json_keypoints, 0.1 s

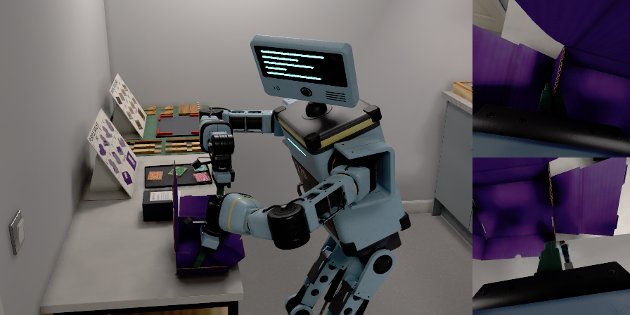R 394 -76 133, 6 0 -100, -4 -100 0, 0. L 517 136 34, 38 -7 -92, -16 -99 0, 2. Base. Camera 761 1591 969, -23 -90 -37, -97 25 -1
{"right": {"points": [387.5, -75.6, 252.9, 394.8, -65.8, 133.1, 393.9, -85.7, 133.1]}, "left": {"points": [471.0, 144.1, 144.6, 514.7, 125.4, 33.9, 518.3, 147.2, 33.8]}, "base": [0.0, 0.0, 0.000]}

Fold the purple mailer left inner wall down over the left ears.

{"right": {"points": [377.3, -83.9, 251.9, 387.1, -74.5, 132.2, 384.0, -94.5, 132.1]}, "left": {"points": [471.9, 144.7, 140.1, 513.6, 126.9, 28.5, 516.9, 146.7, 28.4]}, "base": [0.1, 0.1, 0.000]}
